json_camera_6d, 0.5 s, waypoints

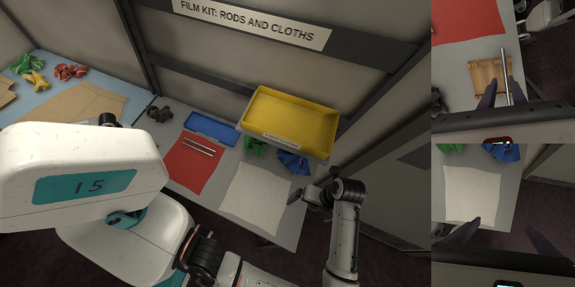R 344 248 729, 1 49 87, 90 37 -22, 128. L -437 39 1022, 2 49 87, -50 76 -42, 34. Base. Camera 973, -1 -49 -87
{"right": {"position": [0.344, 0.248, 0.729], "rotation": [0.428, -0.788, 0.442, 0.904, 0.369, -0.217], "gripper": 0.128}, "left": {"position": [-0.437, 0.039, 1.022], "rotation": [0.865, 0.429, -0.261, -0.502, 0.756, -0.420], "gripper": 0.034}, "base": [0.000, 0.000, 0.000]}

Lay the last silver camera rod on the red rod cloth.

{"right": {"position": [0.345, 0.248, 0.730], "rotation": [0.428, -0.788, 0.443, 0.904, 0.369, -0.218], "gripper": 0.128}, "left": {"position": [-0.450, 0.052, 1.042], "rotation": [0.858, 0.442, -0.261, -0.513, 0.748, -0.420], "gripper": 0.034}, "base": [0.000, 0.000, 0.000]}
